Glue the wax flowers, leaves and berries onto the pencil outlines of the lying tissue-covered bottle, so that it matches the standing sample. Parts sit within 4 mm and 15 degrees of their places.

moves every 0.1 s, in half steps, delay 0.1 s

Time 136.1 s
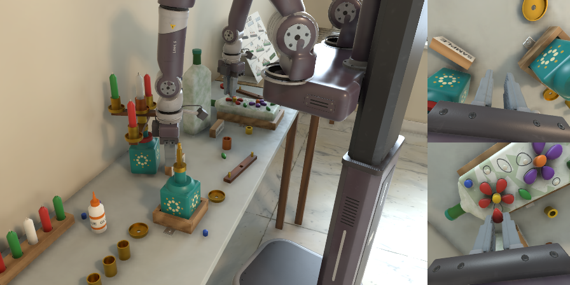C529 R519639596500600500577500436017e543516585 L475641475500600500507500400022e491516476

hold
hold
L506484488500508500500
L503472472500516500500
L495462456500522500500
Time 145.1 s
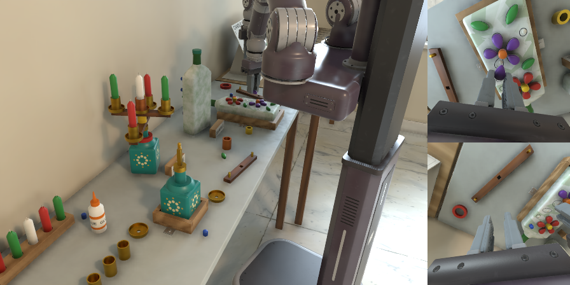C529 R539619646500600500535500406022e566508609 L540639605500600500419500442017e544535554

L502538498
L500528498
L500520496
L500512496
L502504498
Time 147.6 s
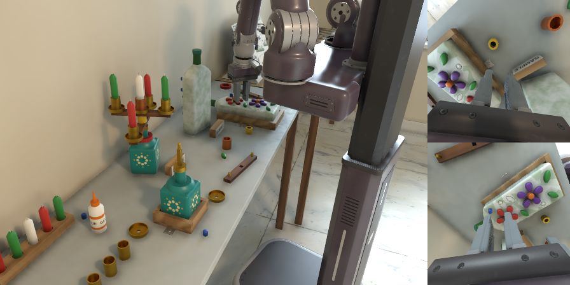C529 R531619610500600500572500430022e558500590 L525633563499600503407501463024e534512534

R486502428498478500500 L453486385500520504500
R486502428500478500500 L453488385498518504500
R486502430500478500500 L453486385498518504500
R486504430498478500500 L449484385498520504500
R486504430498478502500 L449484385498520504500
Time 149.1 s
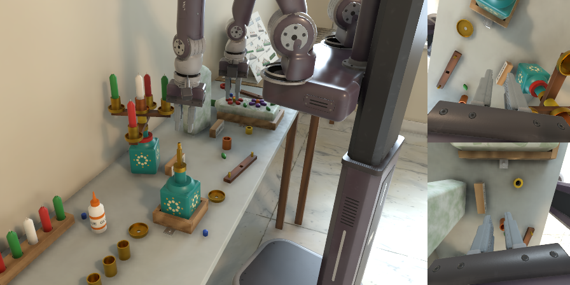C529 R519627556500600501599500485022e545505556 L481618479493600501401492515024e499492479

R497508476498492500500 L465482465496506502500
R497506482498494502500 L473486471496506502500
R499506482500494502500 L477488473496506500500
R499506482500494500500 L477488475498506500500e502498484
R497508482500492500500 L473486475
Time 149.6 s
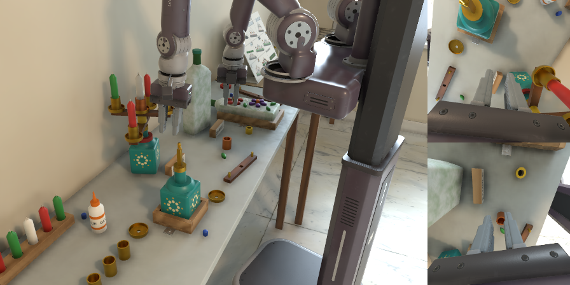C529 R518629550500600500600500492022e543507552 L474615470492600498402492520024e495490474

R499510476500490500500 L467482471500508502500
R495516460498486502500 L445476454498514502500
R490530446498480500500 L428482438496516500500
R486536440500478500500 L414488436496516502500
R488538442500478500500 L408500441496516502500
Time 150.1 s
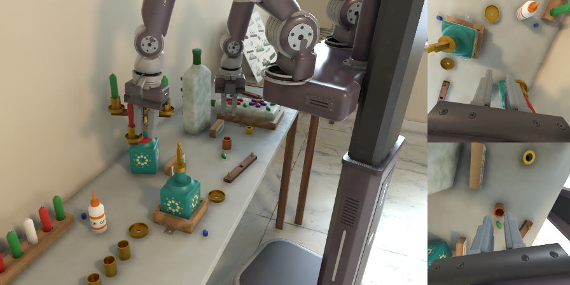C529 R516636538500600500600500508022e540514543 L457611457491600498406492532024e495493467

R490540446500478502500 L406516449496516502500
R493540450498478502500 L407536457496518502500
R493540454498478500500 L413562464494518502500
R493536462500478500500 L423580472492516502500
R495528472500482502500 L437588478492514500500
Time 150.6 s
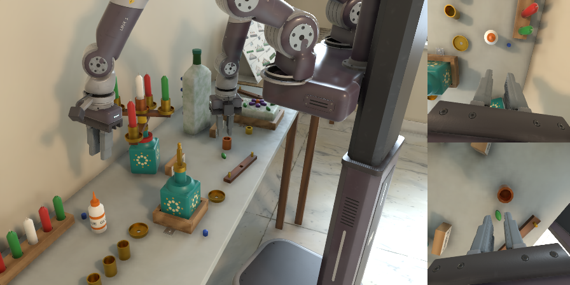C529 R513648525501600501596499528022e537525533 L432624445491599496412494547024e481513461

R499518482498488502500 L449590481492514500500
R502508490 L462588485490514500500
L472582489490514500500
L478568491492512500500
L486548492494510500500
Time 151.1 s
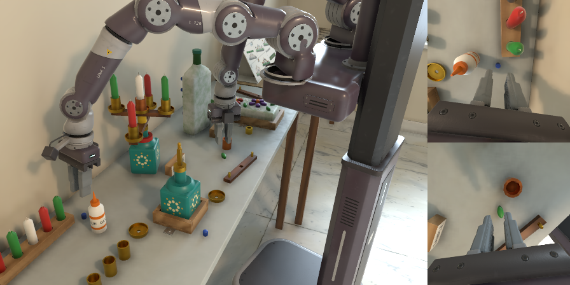C529 R512650523500600500594500533022e537528532 L421647441492599490419500558024e472539460

R502498502500498500500 L496524498
hold
hold
R504500500
hold
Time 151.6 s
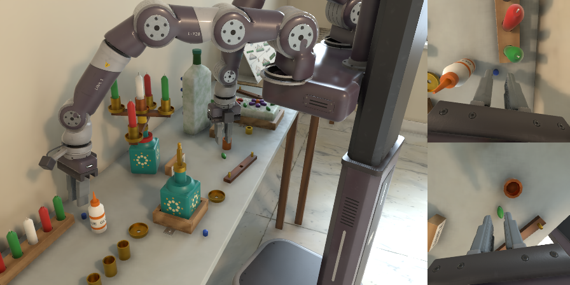C529 R512650523500600500594500534022e537528532 L421650440492599489420500560024e472542460

L502498500
R504498502 L504498502
hold
L504496502
hold
hold
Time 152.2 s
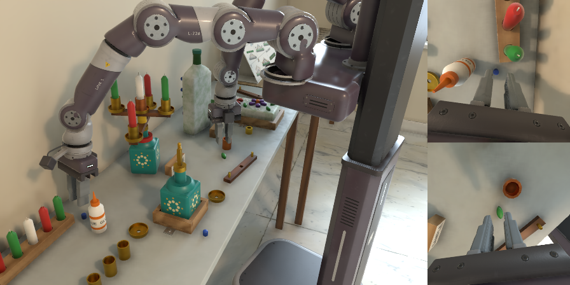C529 R513650523500600500594500534022e537528532 L421650440492599489420500560024e472542460

R502524504500504500500
R504550504500506500500
R504550504
R502540502
R502526502
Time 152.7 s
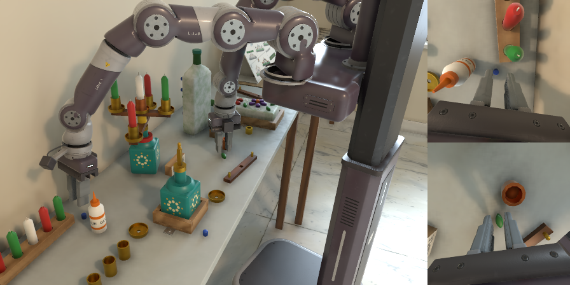C529 R513661524501600500595499532022e535537531 L421650440492599489420500560024e472542460

R502514500
R502506500
hold
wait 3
R504498500500502500487
hold
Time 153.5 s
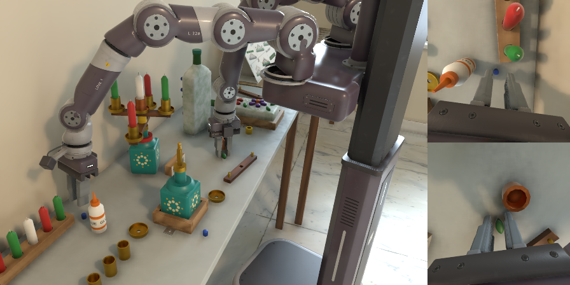C529 R513663524500600500595500532022e534539531 L421650440492599489420500560024e472542460

hold
hold
R502488502500500500495
R502468502
R504448508
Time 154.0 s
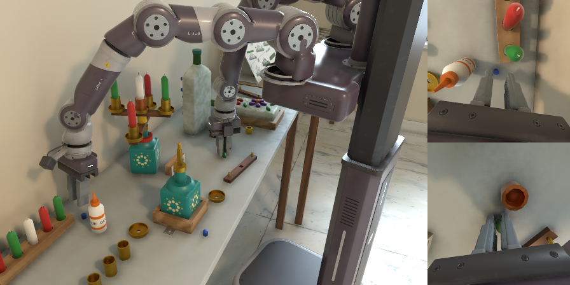C529 R513660524500600500595500531013e535536532 L421650440492599489420500560024e472542460

R509436520500502500500
R515434544500506500500
R522440573500508500500
R529452593502508500500
R531464603502508500500
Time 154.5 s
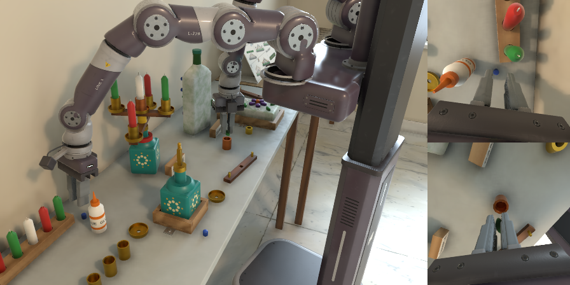C529 R517644538499600500597501526013e538520543 L421650440492599489420500560024e472542460

R533474607502508498500
R533482607502508498500
R533486609502508500500
R535490609502508500500
R535492611502508500500
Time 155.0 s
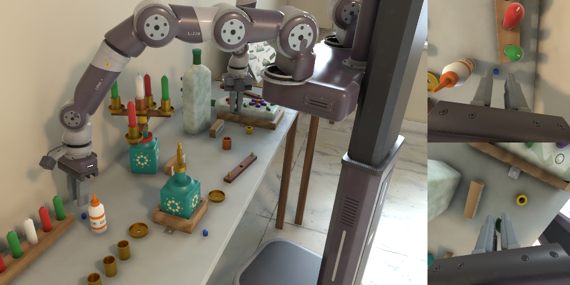C529 R525639567500600500598500519013e541513565 L421650440492599489420500560024e472542460

R533494611502510500500
R533496611500510500500
R533498611500508500500
R531498605502508500500
R531500595502508498500
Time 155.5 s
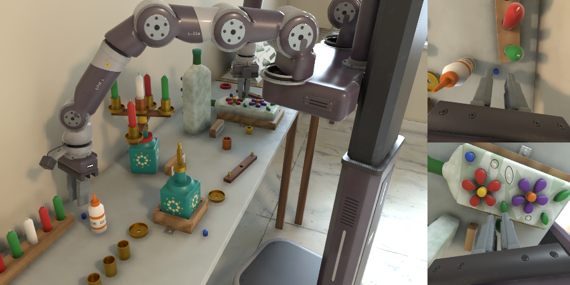C529 R533638596500600499599501511013e549513588 L421650440492599489420500560024e472542460

R526500581502508498500
R522500563502506500500
R513498542502504500500
R509498518502502500500
hold
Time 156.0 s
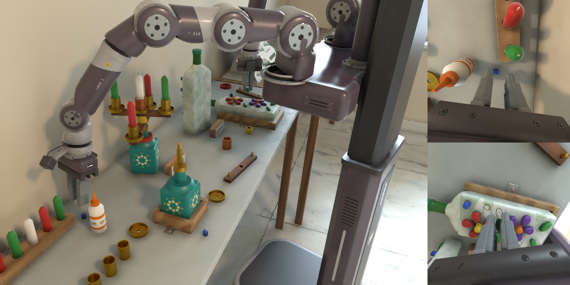C529 R537638610500600500600500506013e554514597 L421650440492599489420500560024e472542460

R502500500
hold
R502510500 L504510500500500500495
R502528500500498500500 L506534500
R500538500500496500500 L508548498
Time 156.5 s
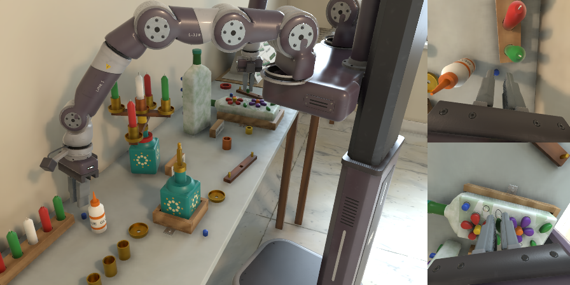C529 R537641609500600500600500506013e553517597 L421654440492599489420500560019e472546460

R500534500 L506546498
R502526500 L504532500
R504518500 L504520500
R504510500 L502508500
R502502500
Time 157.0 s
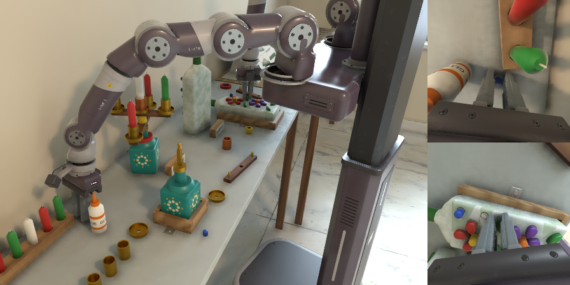C529 R537648609500600500600500508013e551523599 L422663440492599489420500560019e472554459

L502498500
hold
hold
R502500500500500502510 L502496502500500500490
R502500500500500500506
R504500500500500500500
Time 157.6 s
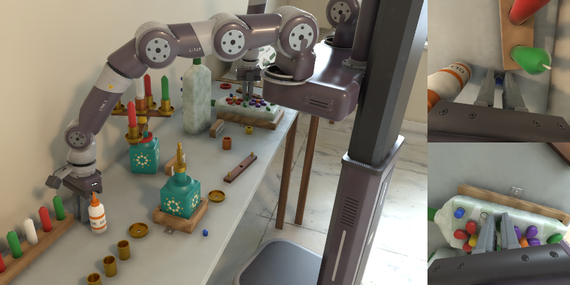C529 R537648609500600500600500508023e550523599 L422663440492599489420500560012e472554459

L502498500500500502496
R502488500 L502486500500500502496
R502468500 L504466500
R504456502500502500500 L502452502
R506454502500506500500 L500444508502498500500
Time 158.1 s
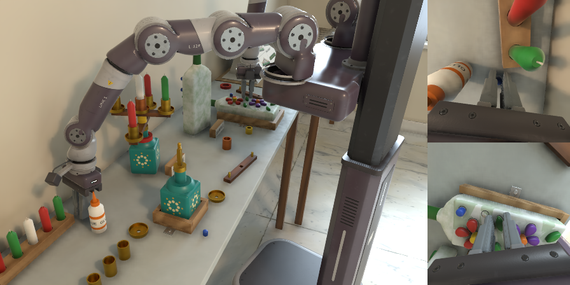C529 R537644609500600500600500507019e552518598 L422658440491599489420500560012e472548459

R508450506500512500500 L506434514504496500500
R512444512498516500500 L516422516506494500500
R521444517498518500500 L536416515506492502500
R531448523500520500500 L560420516506492502500
R539456529500520500500 L583432520508492500500
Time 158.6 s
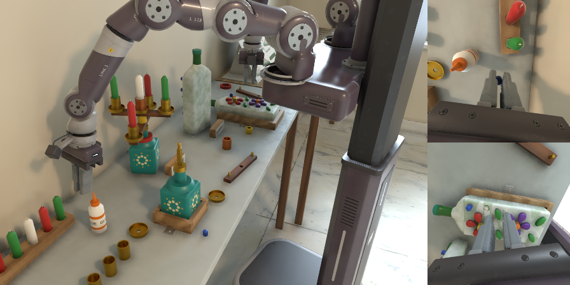C529 R540630612500600500600500494019e560505596 L426639444489599492417496556012e476524460

R543466533500520500500 L597444523508490500500
R547474537500518500500 L605460531508488498500
R549482539500518498500 L609472537506490494500
R549488541500520498500 L607480543506490492500
R551492541500520500500 L601488547506490492500
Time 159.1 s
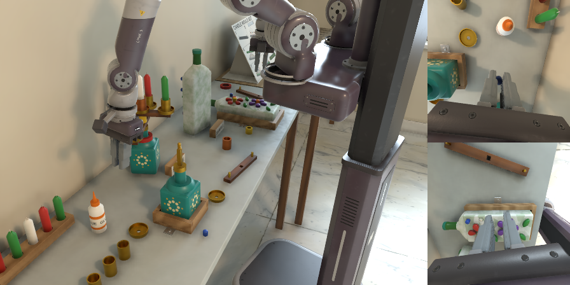C529 R552622622500600500597500475019e571500601 L453627452491600497412493547012e486505462

R549496539500520500500 L600492551504490490500
R545498535500518498500 L600496559504490490500
R535500527502516498500 L590498561504490492500
R525500517502512500500 L576500558502490492500
R516498512500508500500 L566502552502492492500
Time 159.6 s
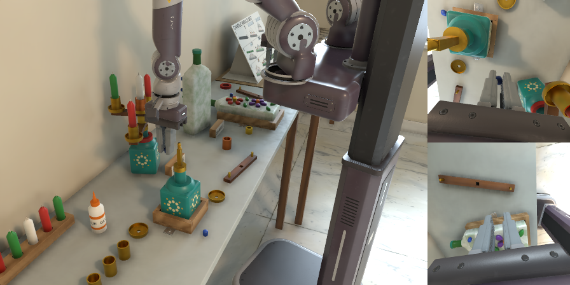C529 R563621631500600500591500459019e577500606 L478626467498600500408498538012e489499470

R512498508500506500500 L566502556500492492500
L576504574500490492500
L583506588500490490500
L583506596498488490500
L581508600496488492500
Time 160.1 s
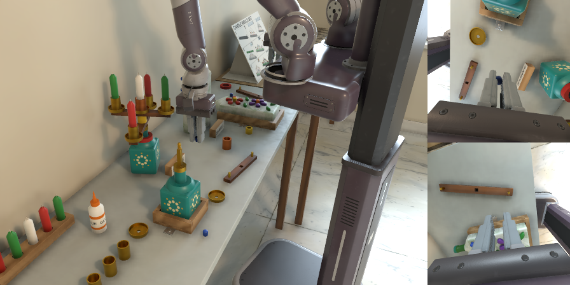C529 R564621632500600500590500456019e578501606 L497627487506600498405506530012e490500493

L575510602492488494500
L571510602492488494500
L565510604492486498500
L557510606494486502500
R502498498 L551510609496486504500
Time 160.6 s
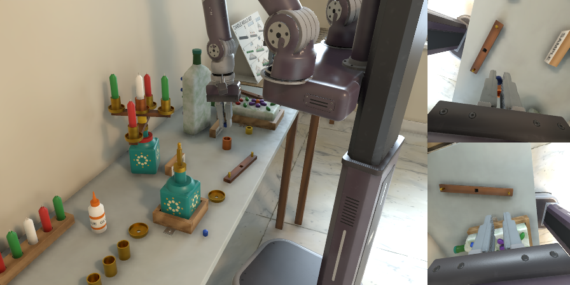C529 R565621633500600500590500456019e578500606 L517630516509599489402511517012e511504529

L545510609498486506500
L539512607498486506500
L537510613498486506500
L543510619500486504500
L547512619502486504500
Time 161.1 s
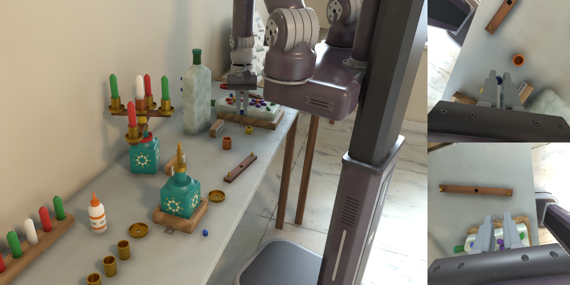C529 R565621633500600500590500456019e578500606 L529633547504599486400504504012e532508545

L547512619502486504500
L547512615500486502500
L545512603500486502500
L542510585502486502500
L540510561504488502500
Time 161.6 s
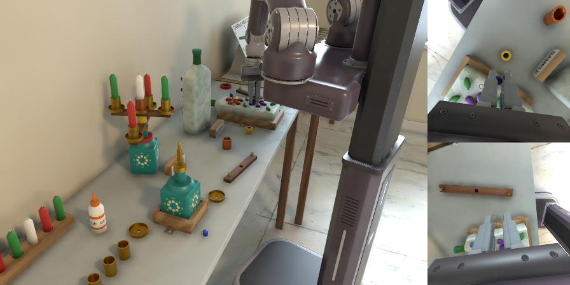C529 R565621633500600500590500456019e578500606 L540636574502599485400501492012e542517552

L531508539502492502500
L515504518
L504498504502498500500
L500498498
hold
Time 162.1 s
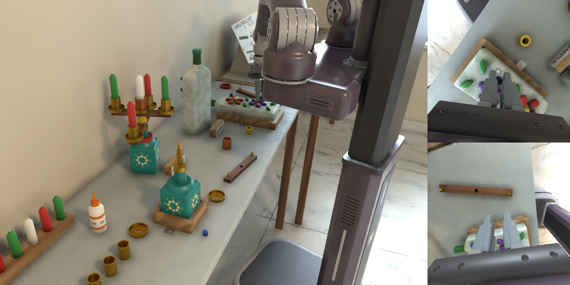C529 R565621633500600500590500456019e578500606 L546638584502599486401500485012e547522555

hold
hold
R500496496 L498498496
R498496496
hold
L500500498
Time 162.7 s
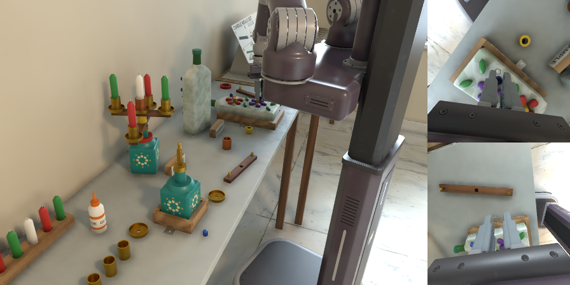C529 R564621632500600500590500456019e578500606 L546638584502599486401500485012e547522555

hold
hold
L500514496
L500532496
L500538498
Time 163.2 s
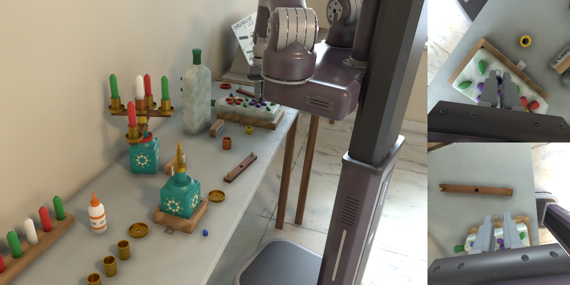C529 R564621632500600500590500456019e578500606 L546642584502599486401500485012e546525556

L500532496
L500522498
L502514498
hold
L500500496
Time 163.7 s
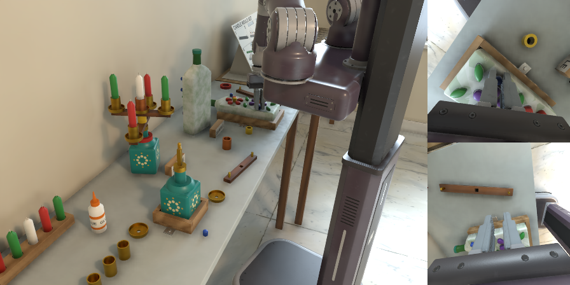C529 R564621632500600500590500456019e578500606 L546648584502599486401500485012e547530557

hold
hold
L500500498500500500510
L500500498500500500505
L500498498
L500482498
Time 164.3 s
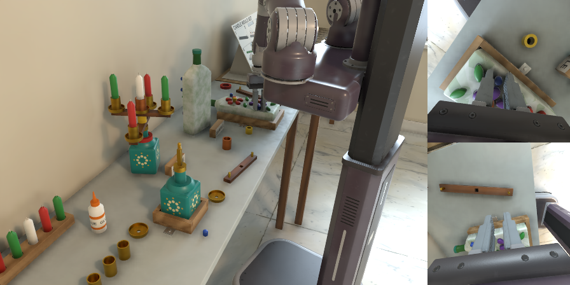C529 R564621632500600500590500456019e578500606 L546648584502599486401500485017e546530557

L500464496
L493456482
L483460466500498500500
L471458449
L460450435500496498500
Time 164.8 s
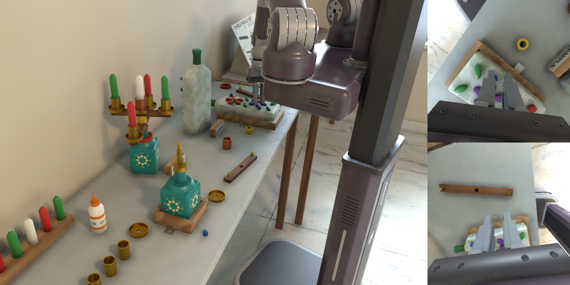C529 R564621632500600500590500456019e578500606 L543639579502599486401500484017e544518553

L452444421500494498500
L445442412500492498500
L443444408498488500500
L441450406498482500500
L439456402498480500500
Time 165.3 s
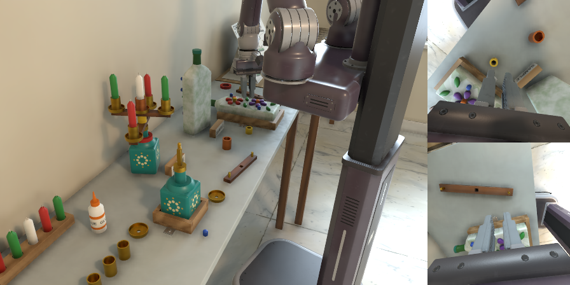C529 R564621632500600500590500456019e578500606 L529624557505599488403502476017e532500539

L439460400498478500500
L443466398498476500500
L447472393498476500500
L449476389500476498500
L453478387500476498500
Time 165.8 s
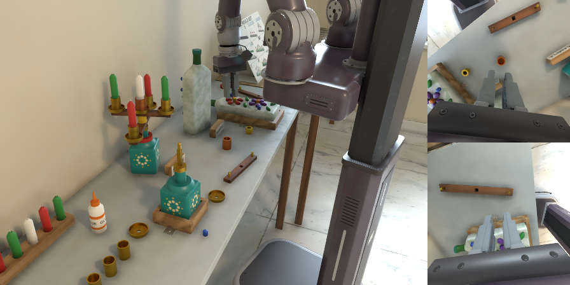C529 R564621632500600500590500456019e578500606 L514615530509599490410503456017e518489519

L459482385500476500500e464482415
L463488385502476502500
L467492383504478506500
L471492383506478510500
L475496381504480512500
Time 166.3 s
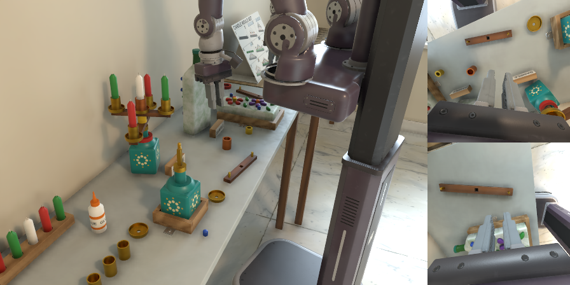C529 R564621632500600500590500456019e579501606 L505611502510599496421506439017e511486499

L479500379502480514500
L481504381500480514500
L481504383498480512500
L481504383496480512500
L485508380492480512500
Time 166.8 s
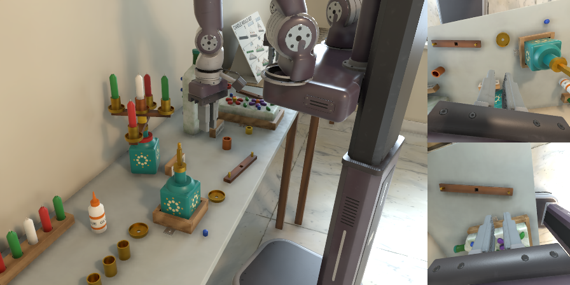C529 R564621632500600500590500456019e578501606 L499614468498600501435499424017e508487467

L491514388490482510500
L495518400490484508500
L495526412492486508500
L498532420494486506500
L498536430500490504500
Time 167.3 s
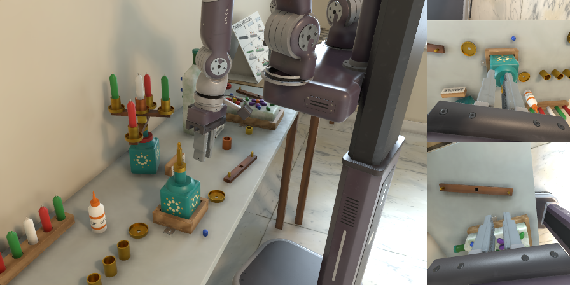C529 R564621632500600500590500456019e579501606 L498620444490599495447490416017e514494455

L500538446506492506500
L501548456508492508500
L501560460510490508500
L503570470512490510500
L501578482514490512500
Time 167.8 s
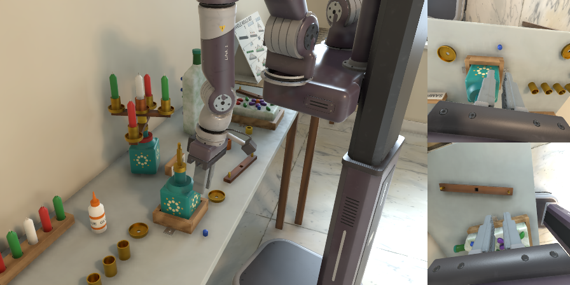C529 R564621632500600500590500456019e578501606 L498635430484599501456494410017e509510430

L502570494512490512500
L502556500510490510500
L500532502506494506500
L500510502
L500500500500500502500
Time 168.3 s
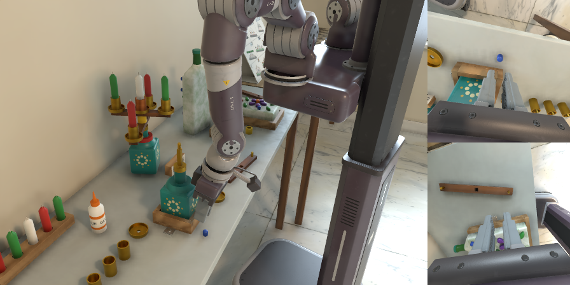C529 R564621632500600500590500456019e578501606 L498649429476597510463500407017e510524421

hold
hold
L504524500
L506548500
L506550500
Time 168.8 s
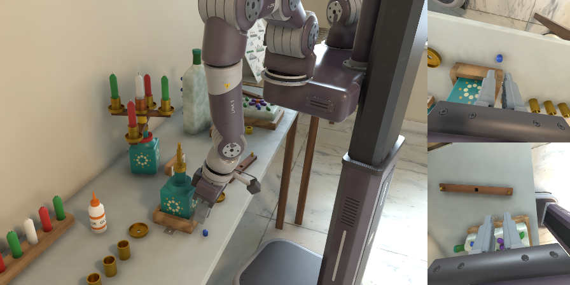C529 R564621632500600500590500456019e578501606 L499653429476597510463500407017e510530419

L502540500
L502526500
L502516502
hold
hold
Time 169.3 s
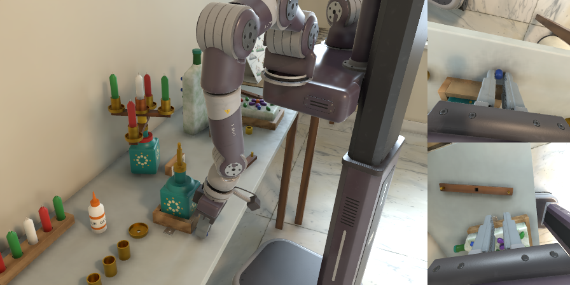C529 R564621632500600500590500456019e578501606 L499662429476597510463500407017e509537418

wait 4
L502498502
hold
hold
hold
L502498500500500500492
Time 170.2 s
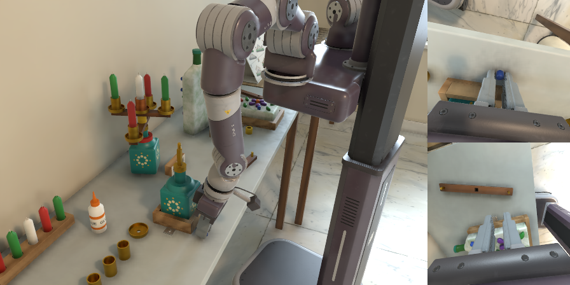C529 R564621632500600500590500456019e578501606 L499662430476597510463500407017e509537418

hold
hold
hold
L500488500500500500496
L500470500
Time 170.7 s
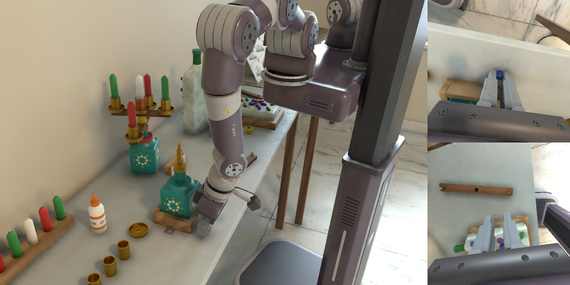C529 R564621632500600500590500456019e578501606 L499661429476597510463500407012e509536418

L504448500
L506430502498502500500
L508418504498504500500
L506410508500504498500
L504410514500504498500
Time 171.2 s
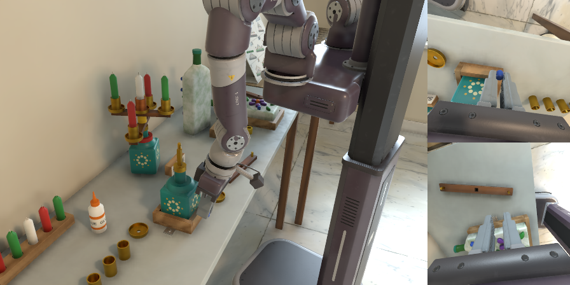C529 R564621632500600500590500456019e578501606 L500644430476597508462499408012e512521421

L501414522500506498500
L499418534500510496500
L495424546500514496500
L492434560500518496500
L490450574500520494500
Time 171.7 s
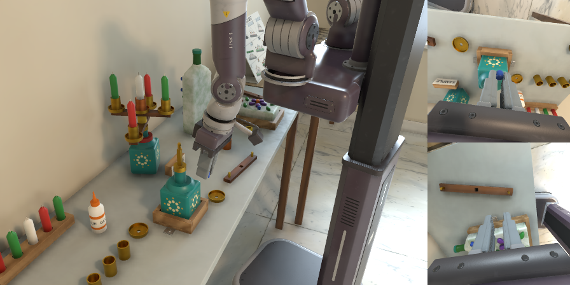C529 R564621632500600500590500456019e578501606 L499620440481598509452499412012e514494439

L490466582500520492500
L493478588500520492500
L493490592500522494500
L495500594500522494500
L499504592500522494500
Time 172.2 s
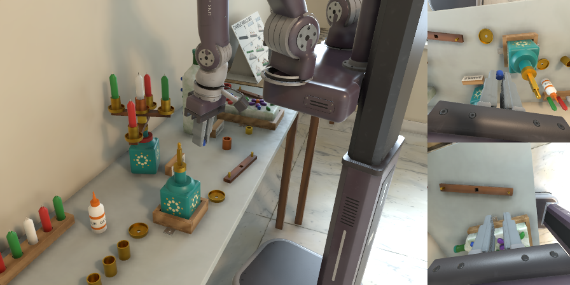C529 R564621632500600500590500456019e578501606 L496615463490599509436501423012e507488460

L500508584498520494500
L504510578498518496500
L504512576498518498500
L506512572498518498500
L508512568498516498500
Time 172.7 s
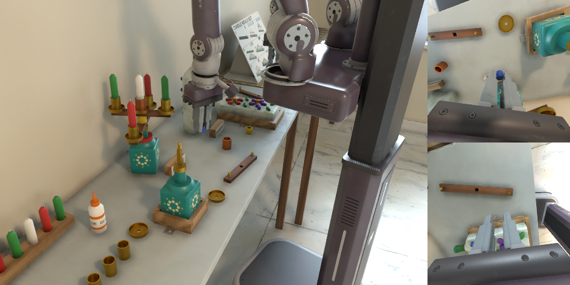C529 R564621632500600500590500456019e578501606 L496617484495600507423500436012e505491480

L506514566498516498500
L508514564498516500500
L510512560498514500500
L510512556498512500500
L510514558498514500500
